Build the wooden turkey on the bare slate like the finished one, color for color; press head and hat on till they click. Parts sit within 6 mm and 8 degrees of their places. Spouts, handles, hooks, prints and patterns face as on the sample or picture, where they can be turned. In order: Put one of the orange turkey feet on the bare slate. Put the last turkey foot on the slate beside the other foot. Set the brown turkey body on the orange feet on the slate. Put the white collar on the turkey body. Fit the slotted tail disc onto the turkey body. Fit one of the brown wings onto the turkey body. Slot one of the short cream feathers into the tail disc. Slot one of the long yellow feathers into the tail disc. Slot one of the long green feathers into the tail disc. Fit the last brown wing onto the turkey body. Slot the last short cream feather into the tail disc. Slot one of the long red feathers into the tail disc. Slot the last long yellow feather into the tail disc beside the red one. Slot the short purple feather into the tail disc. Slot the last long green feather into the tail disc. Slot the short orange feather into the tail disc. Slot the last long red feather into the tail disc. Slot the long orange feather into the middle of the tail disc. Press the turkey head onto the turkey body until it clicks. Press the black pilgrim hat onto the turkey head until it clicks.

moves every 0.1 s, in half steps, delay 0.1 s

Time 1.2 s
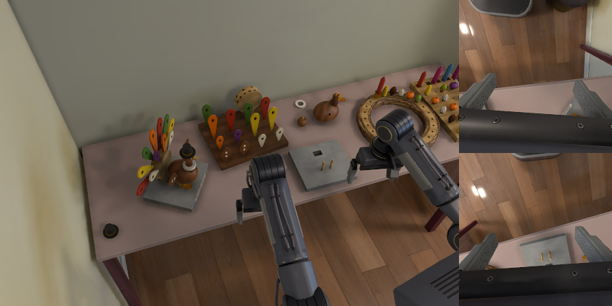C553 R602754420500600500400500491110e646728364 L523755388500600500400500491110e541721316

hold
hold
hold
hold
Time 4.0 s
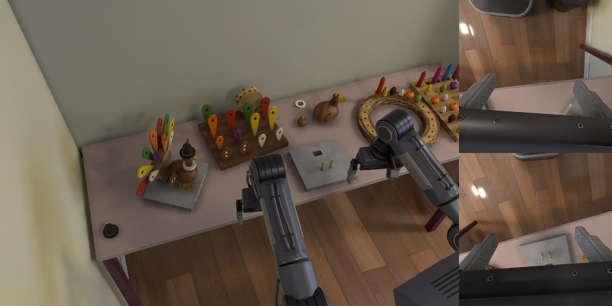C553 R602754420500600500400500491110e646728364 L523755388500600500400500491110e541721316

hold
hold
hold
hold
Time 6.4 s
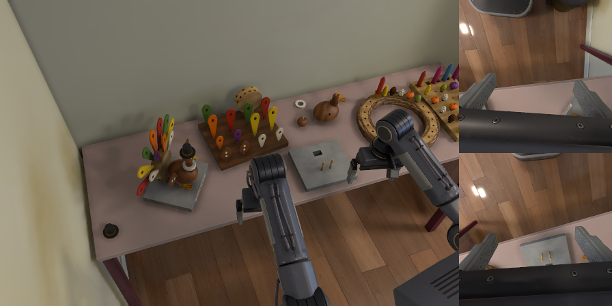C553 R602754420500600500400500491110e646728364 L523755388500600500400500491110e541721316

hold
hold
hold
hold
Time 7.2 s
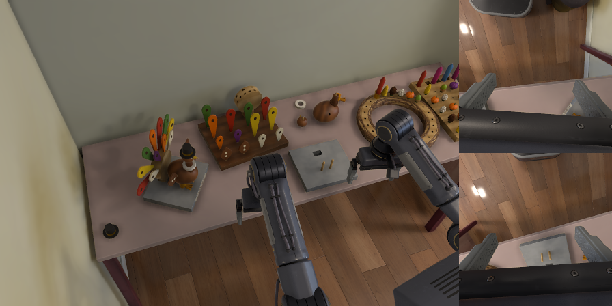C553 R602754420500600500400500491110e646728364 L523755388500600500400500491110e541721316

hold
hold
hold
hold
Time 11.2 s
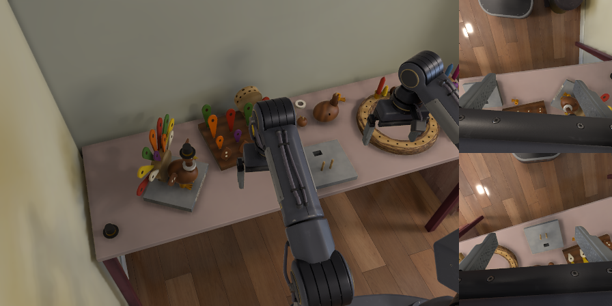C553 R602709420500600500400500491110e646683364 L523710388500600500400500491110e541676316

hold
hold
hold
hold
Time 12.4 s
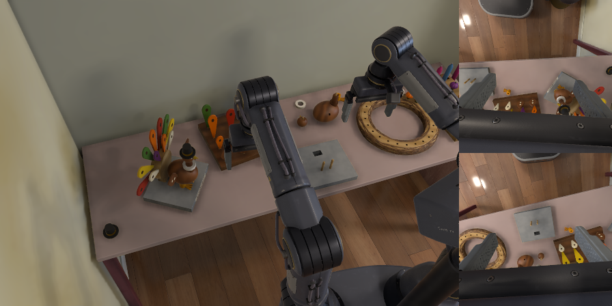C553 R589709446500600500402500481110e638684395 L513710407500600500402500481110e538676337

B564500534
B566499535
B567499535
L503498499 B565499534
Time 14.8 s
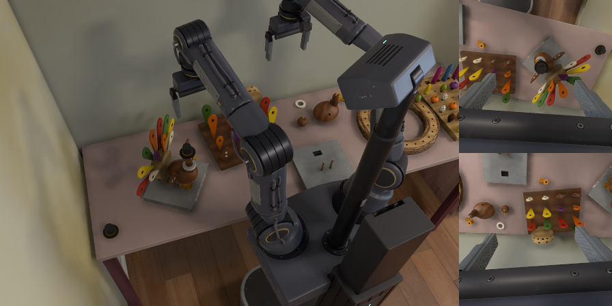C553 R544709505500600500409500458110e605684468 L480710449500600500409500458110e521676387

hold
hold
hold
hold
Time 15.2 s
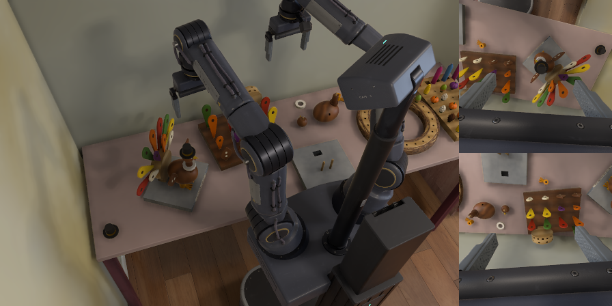C553 R544709505500600500409500458110e605684468 L480710449500600500409500458110e521676387

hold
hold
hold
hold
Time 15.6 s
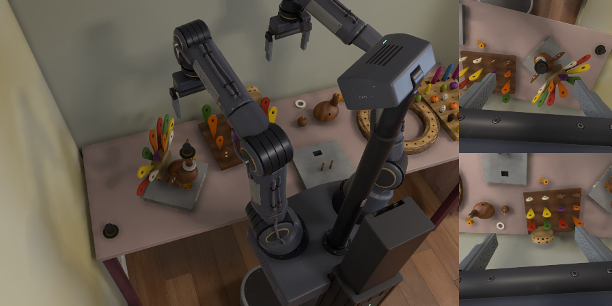C553 R544709505500600500409500458110e605684468 L480710449500600500409500458110e521676387

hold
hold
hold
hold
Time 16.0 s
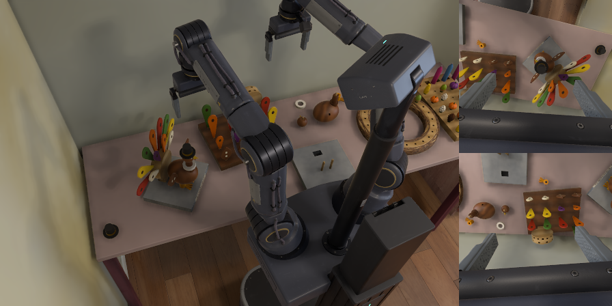C553 R544709505500600500409500458110e605684468 L480710449500600500409500458110e521676387

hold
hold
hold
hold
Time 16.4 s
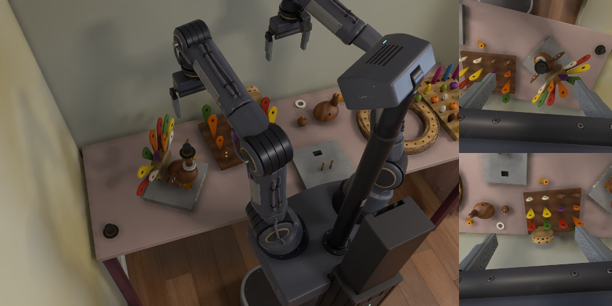C553 R544709505500600500409500458110e605684468 L481710449500600500409500458110e521676387

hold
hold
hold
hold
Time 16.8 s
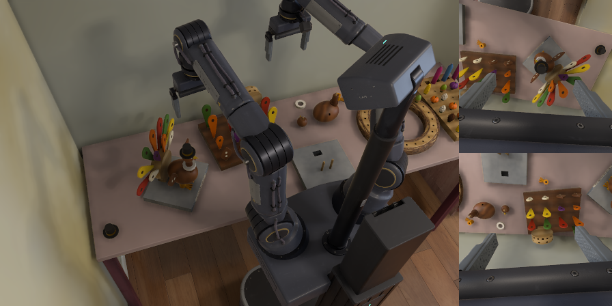C553 R544709505500600500409500458110e605684468 L480710449500600500409500458110e521676387

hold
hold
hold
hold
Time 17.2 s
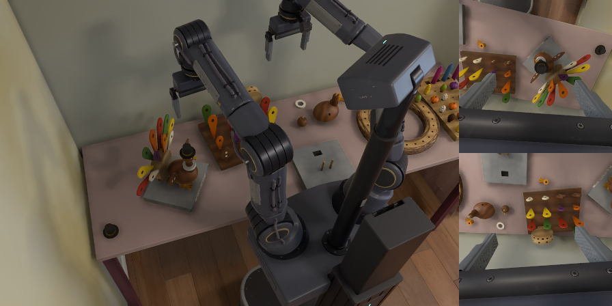C553 R544709505500600500409500458110e605684468 L480710449500600500409500458110e521676387

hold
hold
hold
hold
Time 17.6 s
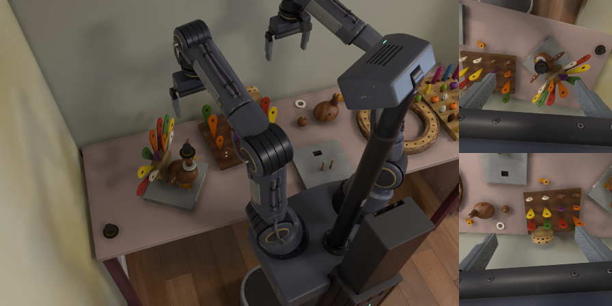C553 R544709505500600500409500458110e605684468 L480710449500600500409500458110e521676387

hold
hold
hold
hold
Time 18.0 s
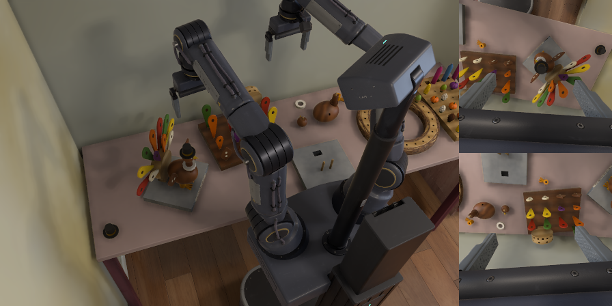C553 R544709505500600500409500458110e605684468 L480710449500600500409500458110e521676387

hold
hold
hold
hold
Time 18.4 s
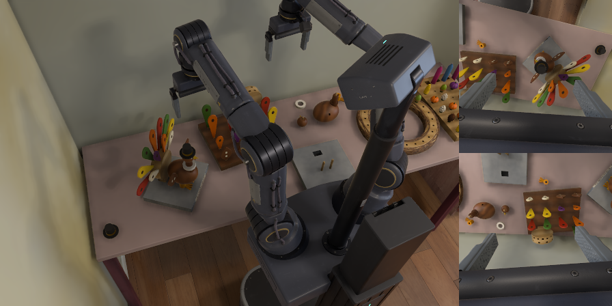C553 R544709505500600500409500458110e605684468 L480710449500600500409500458110e521676387

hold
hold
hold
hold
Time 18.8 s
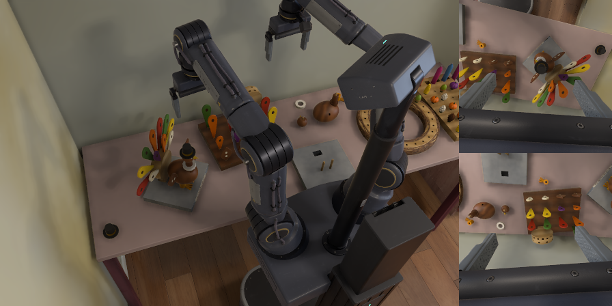C553 R544709505500600500409500458110e605684468 L480710449500600500409500458110e521676387

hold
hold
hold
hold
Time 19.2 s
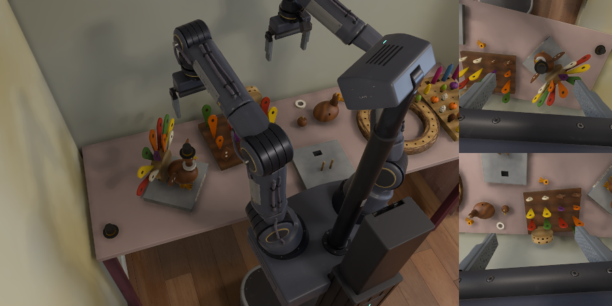C553 R544709505500600500409500458110e605684468 L480710449500600500409500458110e521676387

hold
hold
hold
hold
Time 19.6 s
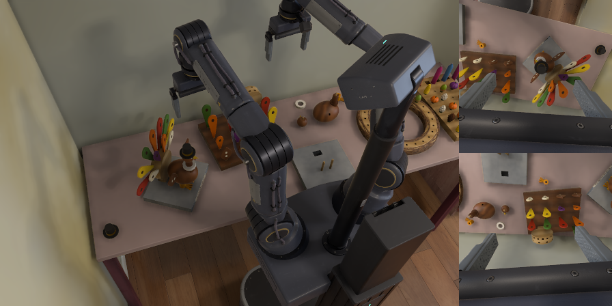C553 R544709505500600500409500458110e605684468 L480710449500600500409500458110e521676387

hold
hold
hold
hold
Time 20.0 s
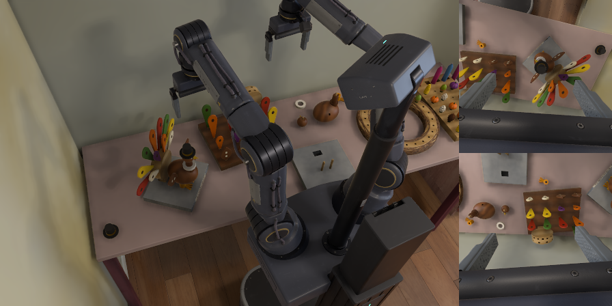C553 R544709505500600500409500458110e605684468 L480710449500600500409500458110e521676387

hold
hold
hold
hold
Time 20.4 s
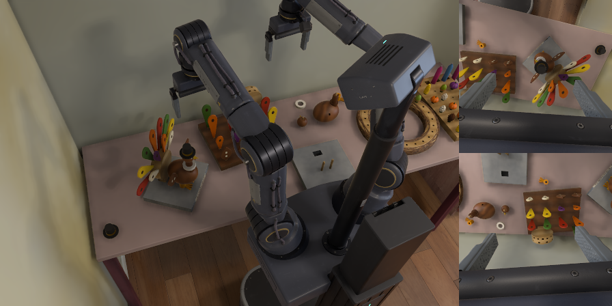C553 R544709505500600500409500458110e605684468 L480710449500600500409500458110e521676387

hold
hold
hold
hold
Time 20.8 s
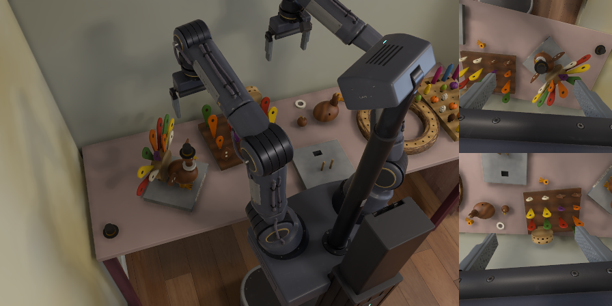C553 R544709505500600500409500458110e605684468 L480710449500600500409500458110e521676387

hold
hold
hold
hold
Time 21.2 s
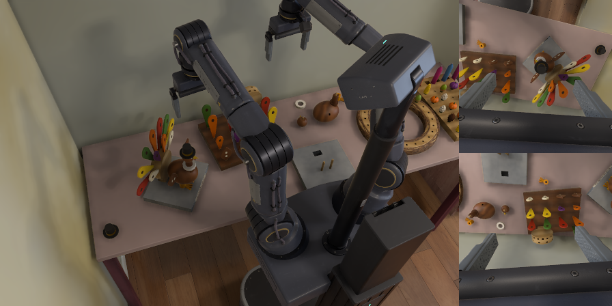C553 R544709505500600500409500458110e605684468 L480710449500600500409500458110e521676387

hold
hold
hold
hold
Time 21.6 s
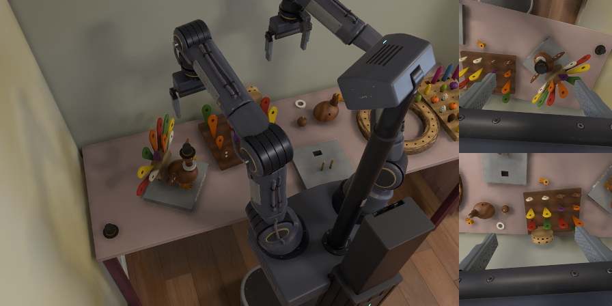C553 R544709505500600500409500458110e605684468 L480710449500600500409500458110e521676387

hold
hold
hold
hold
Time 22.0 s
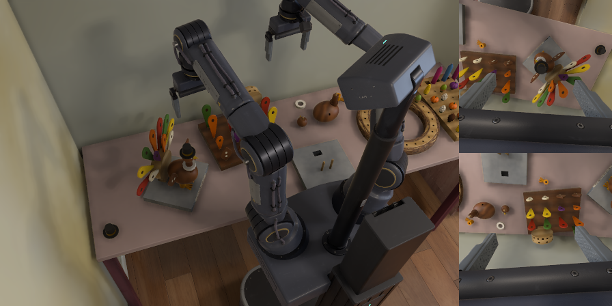C553 R544709505500600500409500458110e605684468 L480710449500600500409500458110e521676387

R501510496500496500460 L498508495
R500524494499492497460 L490520492
R495546490497484497460 L479538486
R492566487498476495500 L468554482
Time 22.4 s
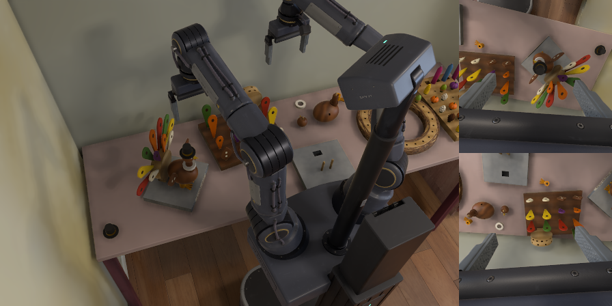C553 R544715504502600499412501452096e606683468 L478715447500600500409500458110e521676385

R491584482498470495460 L459570477
R490596480496466494464 L452580475
R490602480496464494500 L448586473e487502500
R488602481496464492500 L450584474
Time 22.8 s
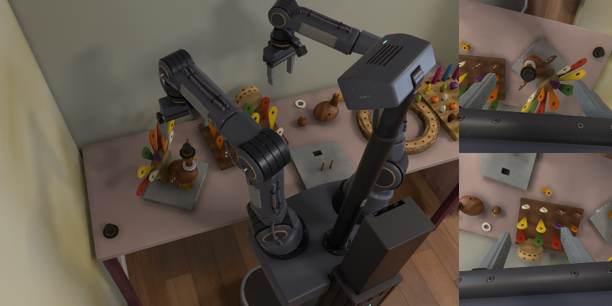C553 R541736500507600497427503432070e608683469 L467732443500600500409500458110e519676384

R490602481496464492500 L457574477
R488602479496464494500 L465560479
R490600480496464494500 L476540485
R490600481496464492500 L486522491
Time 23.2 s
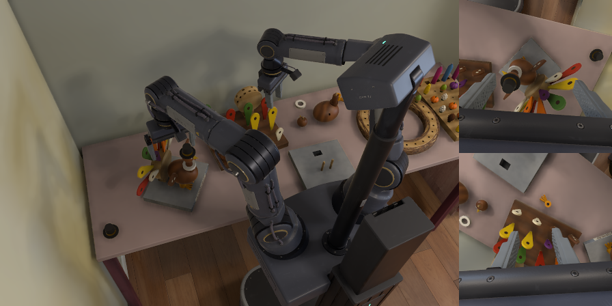C553 R538759496514599497449504414046e603686472 L459746439501600500409500458110e513677383

R490602481496464492500 L495510496
R490600481496466494500
R490604480494464494500
R490600481496464494500
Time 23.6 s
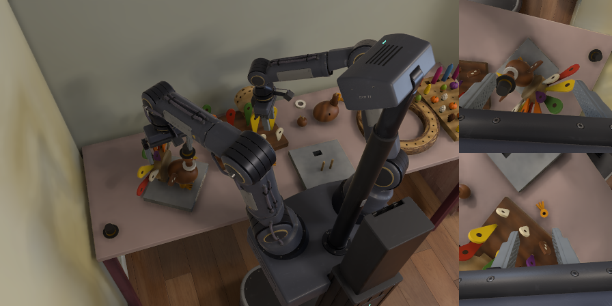C553 R535782492520598497475503403046e593692478 L458747438500600500409500458110e512678383

R489602483496464494500
R491600482496466494500
R496590486498472495500
R501574490499482497500
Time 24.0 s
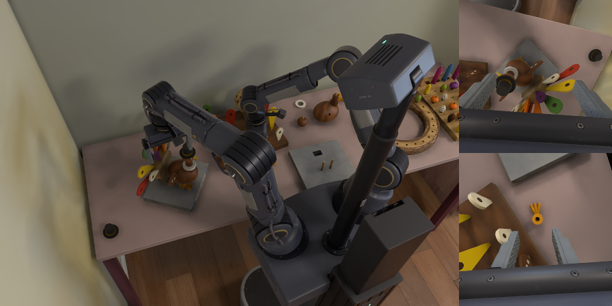C553 R533804489526597500500500400046e582701482 L458747438500600500409500458110e512678383

R504552495500490500500
R507530498
R507512498500500500500
hold
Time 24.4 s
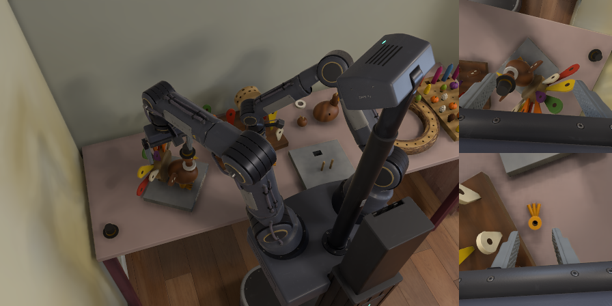C553 R534812488526597501504500400046e578705483 L458747438500600500409500458110e512678383

hold
hold
hold
R504498499 L505498498
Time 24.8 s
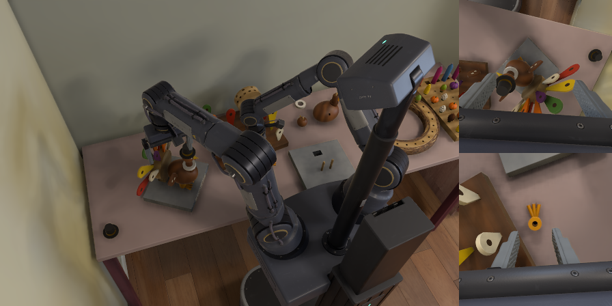C553 R534812488526597501504500400046e578705483 L458747438500600500409500458110e512678383

R504496499 L507496498
hold
hold
hold
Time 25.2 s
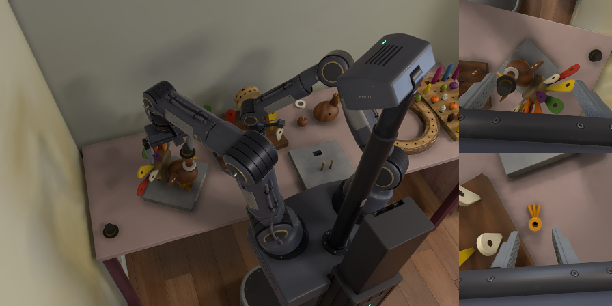C553 R534812488526597501504500400046e579705483 L458747438500600500409500458110e513677383

hold
hold
hold
hold
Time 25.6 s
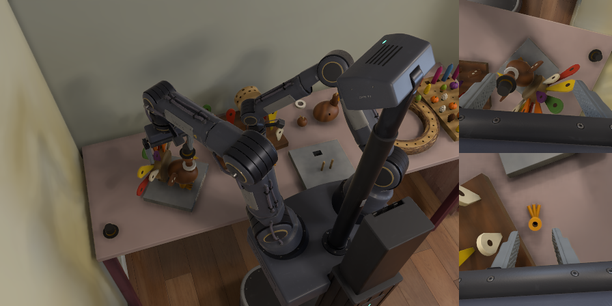C553 R534812488526597501504500400046e579705483 L458747438500600500409500458110e513677383

hold
hold
hold
hold
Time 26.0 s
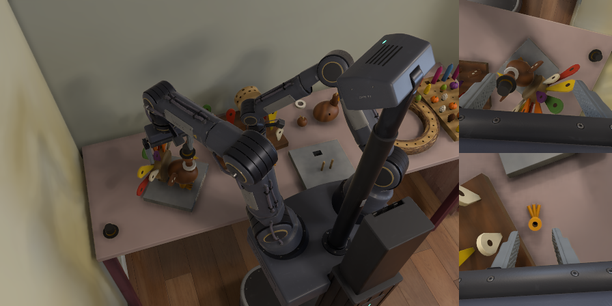C553 R534812488526597501504500400046e579705483 L458747438500600500409500458110e513677383

hold
hold
hold
hold
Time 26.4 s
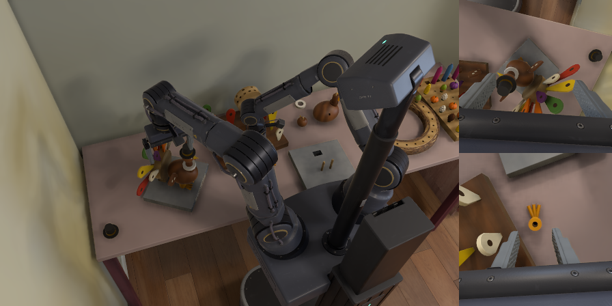C553 R534812488526597501504500400046e579705483 L458747438500600500409500458110e513677383

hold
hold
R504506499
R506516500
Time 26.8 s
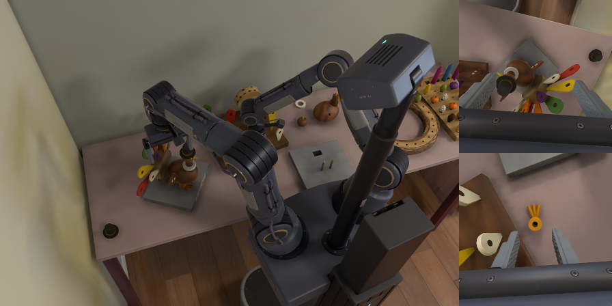C553 R534812488526597501504500400046e579705483 L458747438500600500409500458110e513677383

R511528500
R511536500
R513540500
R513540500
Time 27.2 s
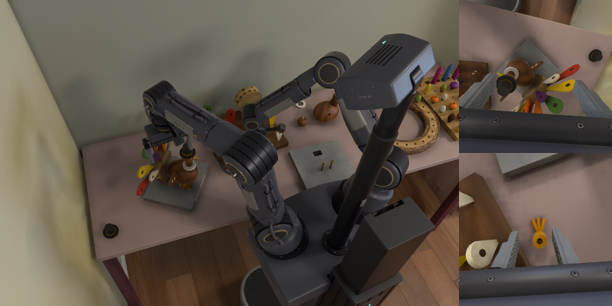C553 R536820489526596501504500400046e576708485 L458747438500600500409500458110e513677383

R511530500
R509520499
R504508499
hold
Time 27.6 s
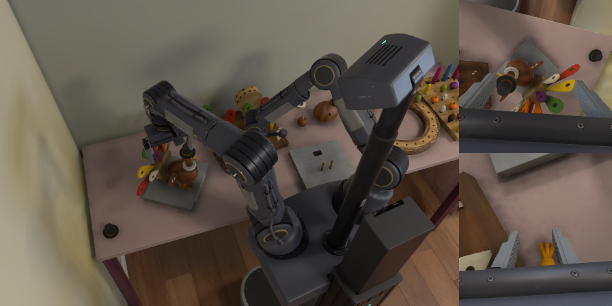C553 R537825489526597501504500400046e575710486 L458747438500600500409500458110e513677383

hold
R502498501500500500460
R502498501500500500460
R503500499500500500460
